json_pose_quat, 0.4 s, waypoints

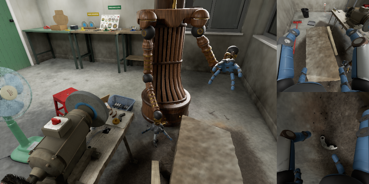R 463 -218 64, 0 0 -100, 90 -44 0, 111, tips 0 -66 179, 144 0 159, 0 65 179, -146 0 157. L 643 197 758, 66 -56 -50, -13 -74 66, 195, tips 0 110 179, 110 0 179, 0 -110 179, -110 0 179. Base. Camera 1515 -515 1215, -86 10 -50, 13 99 -2
{"right": {"position": [0.463, -0.218, 0.064], "rotation": [0.000, 0.848, 0.529, -0.002], "gripper": 0.111, "thumb": [0.000, -0.066, 0.179], "index": [0.144, 0.000, 0.159], "middle": [0.000, 0.065, 0.179], "ring": [-0.146, 0.000, 0.157]}, "left": {"position": [0.643, 0.197, 0.758], "rotation": [0.355, 0.862, 0.071, 0.355], "gripper": 0.195, "thumb": [0.000, 0.110, 0.179], "index": [0.110, 0.000, 0.179], "middle": [0.000, -0.110, 0.179], "ring": [-0.110, 0.000, 0.179]}, "base": [0.000, 0.000, 0.000]}

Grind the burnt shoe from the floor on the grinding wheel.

{"right": {"position": [0.491, -0.214, 0.038], "rotation": [-0.002, 0.813, 0.583, 0.001], "gripper": 0.107, "thumb": [0.000, -0.064, 0.179], "index": [0.147, 0.000, 0.157], "middle": [0.000, 0.062, 0.179]}}
